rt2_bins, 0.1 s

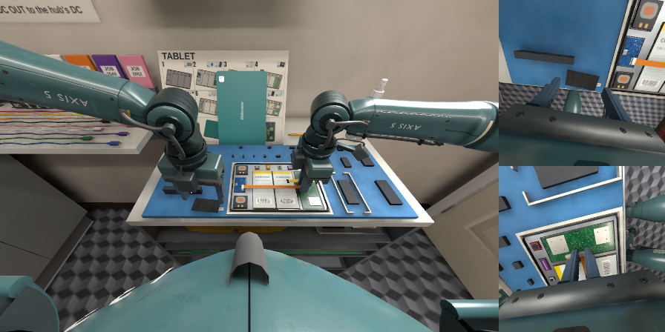R 384 -145 33, 0 -1 -100, -100 1 0, 12. L 333 109 58, 0 0 -100, -12 -99 0, 78. Base. Head 0 46. Camera 110 0 388, 70 0 -72, 0 -100 0

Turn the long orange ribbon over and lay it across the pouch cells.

0 128 128 128 127 128 128 239 128 128 128 128 128 128 75 128 128 128 128 128
